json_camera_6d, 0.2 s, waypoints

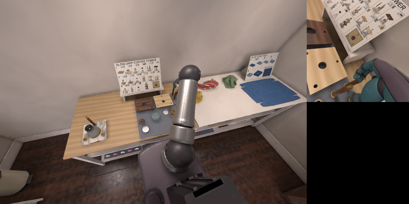R 234 -136 1003, 0 60 80, -75 -53 40, 30, tips 15 24 125, 24 69 125, 6 70 126, -10 40 66, -22 39 59. Base. Camera 919, 0 -60 -80
{"arm": {"position": [0.234, -0.136, 1.003], "rotation": [-0.664, 0.599, -0.448, -0.748, -0.532, 0.397], "gripper": 0.030, "thumb": [0.015, 0.024, 0.125], "index": [0.024, 0.069, 0.125], "middle": [0.006, 0.070, 0.126], "ring": [-0.010, 0.040, 0.066], "little": [-0.022, 0.039, 0.059]}, "base": [0.000, 0.000, 0.000]}

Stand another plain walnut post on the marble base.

{"arm": {"position": [0.234, -0.134, 1.004], "rotation": [-0.664, 0.599, -0.448, -0.748, -0.532, 0.397], "gripper": 0.028, "thumb": [0.015, 0.026, 0.124], "index": [0.024, 0.068, 0.125], "middle": [0.006, 0.069, 0.125], "ring": [-0.010, 0.040, 0.066], "little": [-0.021, 0.039, 0.059]}, "base": [0.000, 0.000, 0.000]}
